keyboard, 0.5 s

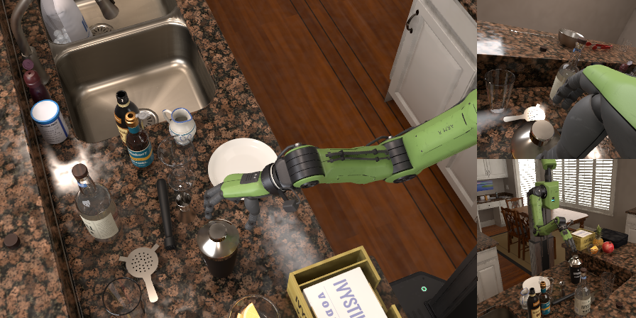R -35 1142 560, -25 93 -25, -94 -17 29, 73, tips 15 3 124, 23 91 125, 6 91 125, -10 41 66. Camera 2318, -1 85 53, 100 1 0

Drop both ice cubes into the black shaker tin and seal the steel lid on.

> d50 r18 w9 q5 j11
